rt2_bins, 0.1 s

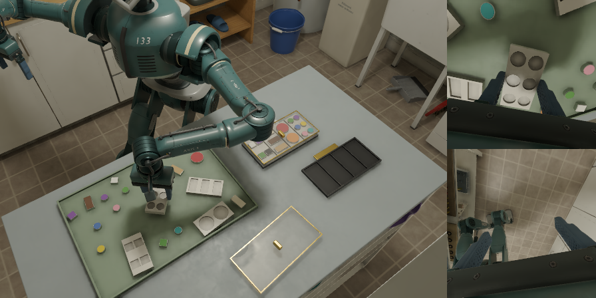R 311 -367 170, 0 0 -100, 0 -100 0, 110. L 441 288 58, 0 0 -100, 37 -93 0, 55. Base. Camera 812 702 958, -54 -28 -79, -47 88 0

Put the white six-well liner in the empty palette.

0 128 128 128 128 128 128 0 117 139 130 128 128 132 147 128 128 128
